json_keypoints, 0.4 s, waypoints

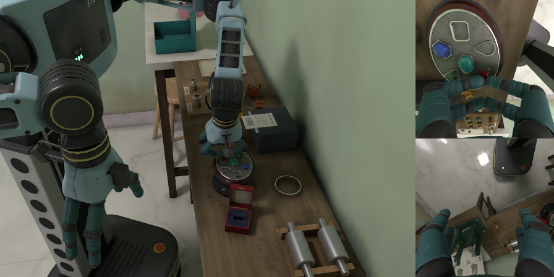R 354 -343 263, 0 0 -100, 0 100 0, 112, tips 19 -66 131, 19 66 131, -19 66 131, -19 -66 131. L 412 58 72, -11 22 -97, -90 -44 0, 1, tips 19 9 110, 19 -8 110, -19 -6 107, -19 6 107. Base. Camera 620 -629 717, -26 72 -64, 95 33 -1
{"right": {"points": [354.0, -343.2, 383.3, 353.6, -408.8, 263.1, 353.6, -277.1, 263.4], "thumb": [18.6, -65.8, 131.2], "index": [18.6, 65.7, 131.2], "middle": [-18.6, 65.7, 131.2], "ring": [-18.6, -65.7, 131.2]}, "left": {"points": [425.2, 31.2, 187.9, 402.4, 53.0, 71.6, 421.2, 62.3, 71.6], "thumb": [18.6, 8.8, 109.8], "index": [18.6, -8.5, 109.8], "middle": [-18.6, -5.7, 107.4], "ring": [-18.6, 5.8, 107.4]}, "base": [0.0, 0.0, 0.000]}

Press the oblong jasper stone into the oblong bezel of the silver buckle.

{"right": {"points": [352.9, -342.6, 383.4, 352.8, -408.3, 263.3, 352.8, -276.6, 263.5]}, "left": {"points": [424.5, 32.3, 190.1, 398.6, 52.1, 73.8, 424.0, 64.6, 73.7], "thumb": [18.6, 13.8, 109.8], "index": [18.6, -13.1, 109.8], "middle": [-18.6, -10.2, 107.6], "ring": [-18.6, 10.2, 107.6]}}
